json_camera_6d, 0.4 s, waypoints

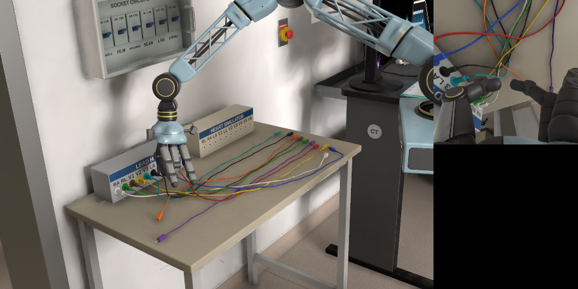R -152 97 1670, -1 98 20, 47 18 -86, 16, tips 0 -21 158, 30 123 159, 0 18 160, -30 123 158. Base. Camera 799, -6 -92 -38
{"arm": {"position": [-0.152, 0.097, 1.670], "rotation": [0.881, -0.081, 0.467, 0.474, 0.179, -0.862], "gripper": 0.016, "thumb": [0.000, -0.021, 0.158], "index": [0.030, 0.123, 0.159], "middle": [0.000, 0.018, 0.160], "ring": [-0.030, 0.123, 0.158]}, "base": [0.000, 0.000, 0.000]}

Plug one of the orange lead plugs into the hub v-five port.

{"arm": {"position": [-0.163, 0.126, 1.614], "rotation": [0.559, -0.239, 0.794, 0.827, 0.090, -0.555], "gripper": 0.016, "thumb": [0.000, -0.021, 0.158], "index": [0.030, 0.125, 0.157], "middle": [0.000, 0.019, 0.160], "ring": [-0.030, 0.125, 0.157]}, "base": [0.000, 0.000, 0.000]}
